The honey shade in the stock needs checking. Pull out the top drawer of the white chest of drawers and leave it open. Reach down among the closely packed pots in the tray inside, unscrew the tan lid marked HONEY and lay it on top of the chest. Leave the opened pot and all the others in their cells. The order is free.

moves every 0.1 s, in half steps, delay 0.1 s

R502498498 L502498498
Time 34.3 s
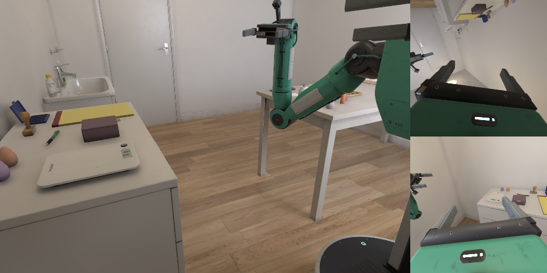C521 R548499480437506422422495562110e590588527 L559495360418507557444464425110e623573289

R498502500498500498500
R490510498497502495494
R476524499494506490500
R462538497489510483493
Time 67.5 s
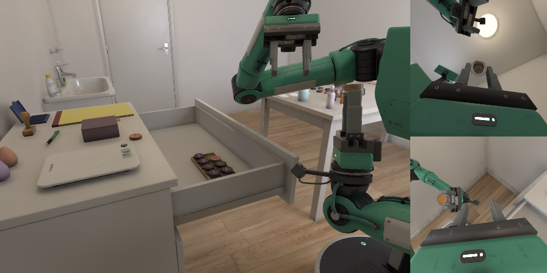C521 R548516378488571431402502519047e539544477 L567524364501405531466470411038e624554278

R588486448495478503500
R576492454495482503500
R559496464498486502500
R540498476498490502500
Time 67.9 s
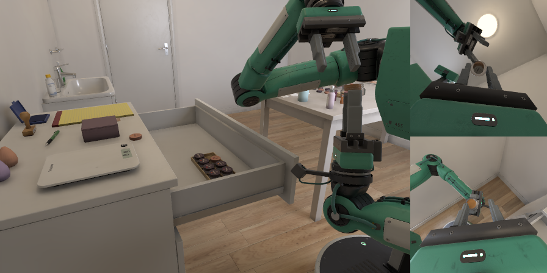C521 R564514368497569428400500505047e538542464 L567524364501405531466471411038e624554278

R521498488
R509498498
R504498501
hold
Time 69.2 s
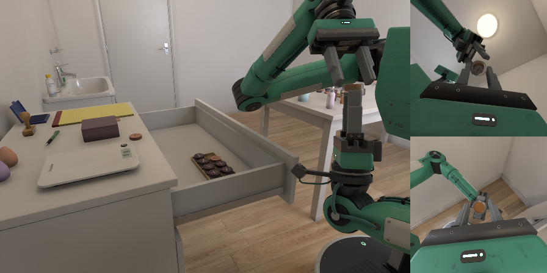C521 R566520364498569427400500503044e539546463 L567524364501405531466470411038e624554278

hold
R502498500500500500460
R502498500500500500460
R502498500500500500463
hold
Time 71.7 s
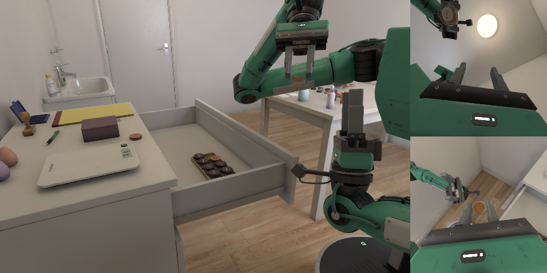C521 R549523396475573436410506543032e543548495 L567524364501405531466471411060e624554278

R459542565505538495500e530490587
R461542565505536495500e532496583
R461542565503536495500e534506567
R461544565503536495500
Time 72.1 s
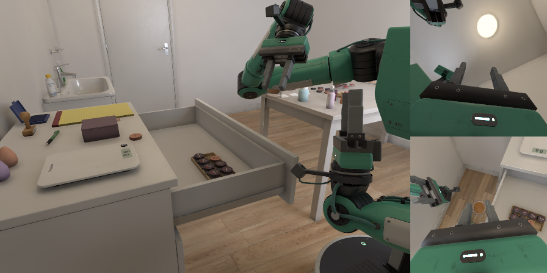C521 R539532410462576448425507566032e550547512 L567524364501405531466471411060e624554278

R461542565505538495500
R461542565506538493500
R463542565506536493500
R463542565505536495500
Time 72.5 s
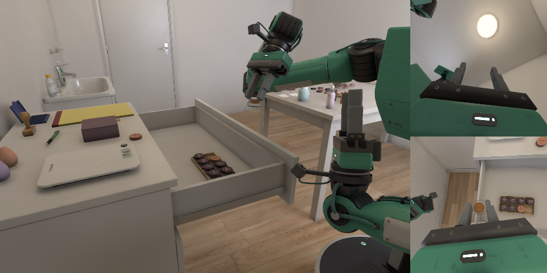C521 R530542424453580462446508584032e558548524 L567524364501405531466471411060e624554278

R463542565505538495500
R463542565505538495500
R463540565505536495500
R465540566505536495500
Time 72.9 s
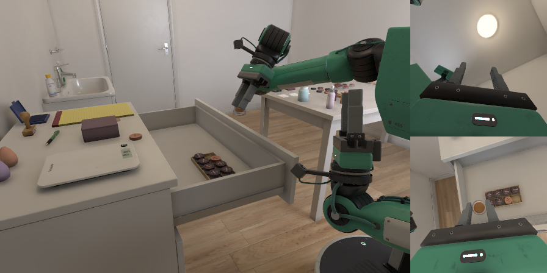C521 R522552439448583479471507596032e565548532 L567524364501405531466471411060e624554278

R465542566505536495500
R464542568505538495500
R465542566503538495500
R465542566503536495500
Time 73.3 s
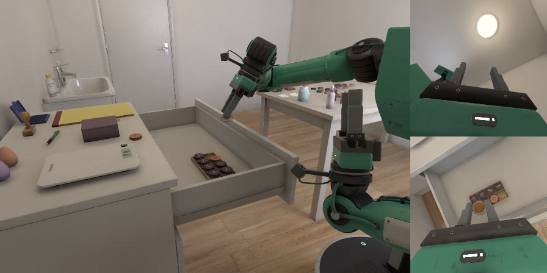C521 R514561454448586496499504600032e570547538 L567524364501405531466471411060e624554278

R467548564506534493500
R467560564505534495500
R471576557505528497500
R477588546502518498500
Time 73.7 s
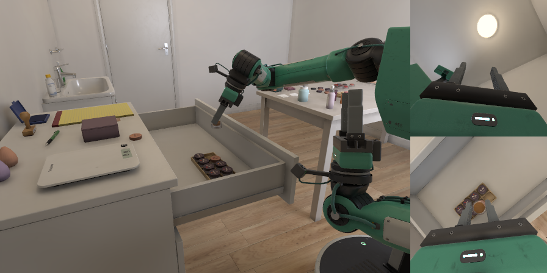C521 R506574468453588511524501597032e574548541 L567524364501405531466471411060e624554278

R485588531500508498500
R491582523
R495564513
R498540508
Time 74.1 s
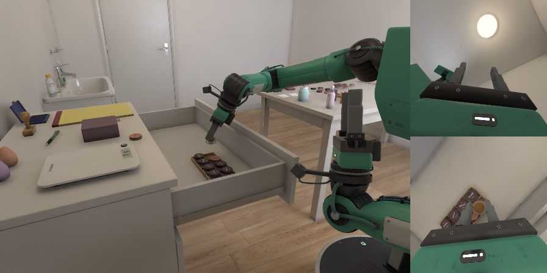C521 R502592475455588514530500595032e578550544 L567524364501405531466471411060e624554278

R499518504
R502506500
hold
R502496498
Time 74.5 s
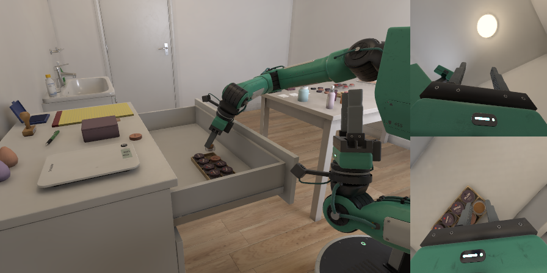C521 R502597475455588514530500596032e579551544 L567524364501405531466471411060e624554278

hold
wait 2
R503496497 L505498497
R503494497
L503498497
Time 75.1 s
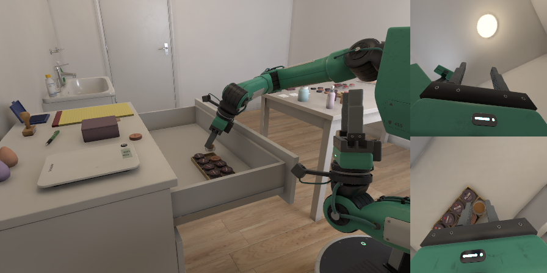C521 R502596475455588514529500596032e578551544 L567524364501405531466471411060e624554278

hold
hold
R502504500
R502512500
R502522498
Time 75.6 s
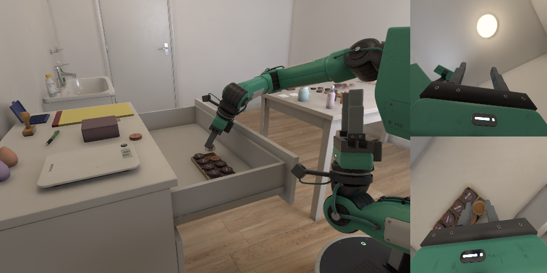C521 R502597475455588514529500596032e579551544 L567524364501405531466471411060e624554278

R502526498
R502526498
R504524501
R504520501
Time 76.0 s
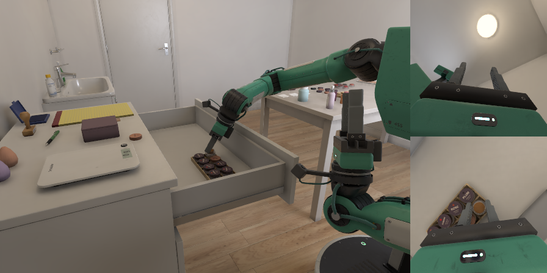C521 R502603475455588514529500596032e579553543 L567524364501405531466471411060e624554278

R502514500
R502506498
L502500498
hold
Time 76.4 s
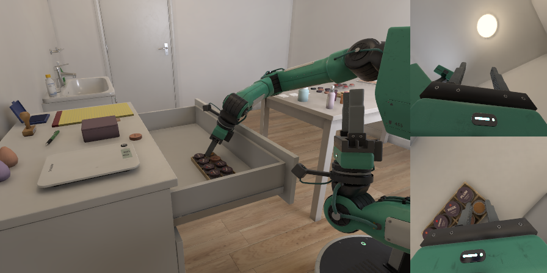C521 R502605475454588514530500596032e579554543 L567524364501405531466471411060e624554278

hold
R502504498500500500511
hold
hold
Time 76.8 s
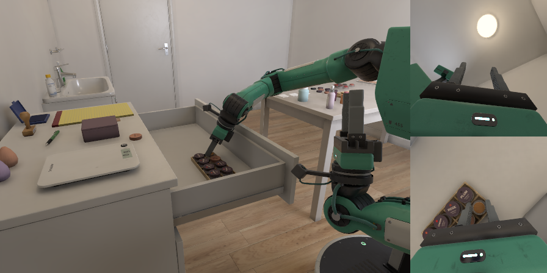C521 R502606475454588514529500596043e579554543 L567525364501405531466471411060e624554278

R502496500
R502494500
R502484500
R502472498
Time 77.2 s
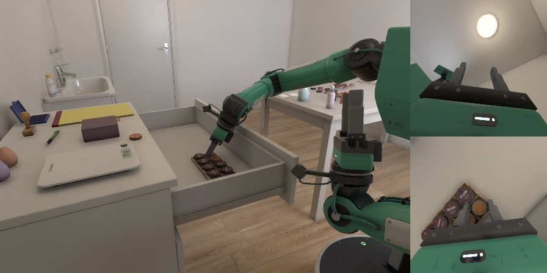C521 R502606475455588514530500596043e579554543 L567524364501405531466471411060e624554278

R504450499
R506430499500500500508
R513412497e489472502
R520402492500500500506e488472499
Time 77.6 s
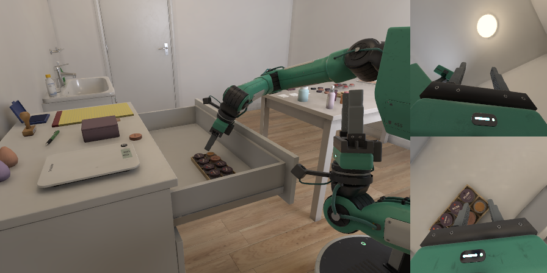C521 R502594475454588514529500596051e578549544 L567524364501405531466471411060e624554278

R524404493e488476497
R522416493500500500503
R515438495
R511462496
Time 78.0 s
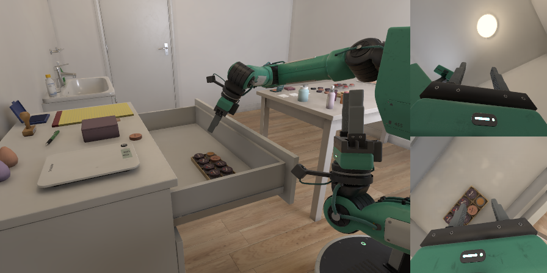C521 R507575474454588514529500596060e577545545 L567524364501405531466471411060e624554278

R507482497
hold
hold
R502498500
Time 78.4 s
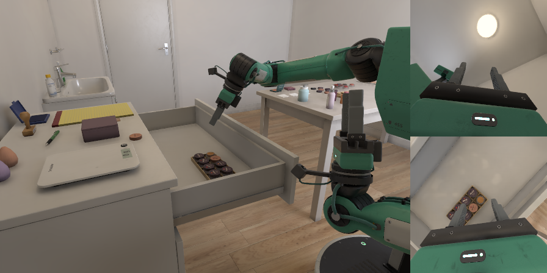C521 R508572473455588514530500596060e576544544 L567524364501405531466471411060e624554278

hold
hold
hold
hold
